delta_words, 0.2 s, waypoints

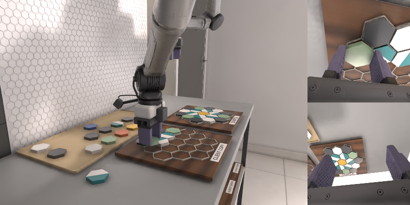R 101 44 1195, 0 100 0, 47 0 88, 94. L -11 253 620, 0 100 0, 47 0 88, 47. Base. Camera 309, 0 23 97, 100 0 0

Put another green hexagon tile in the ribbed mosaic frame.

R left 1 L right 7 down 3 near 2 tipaway 0 close 10 B500500500
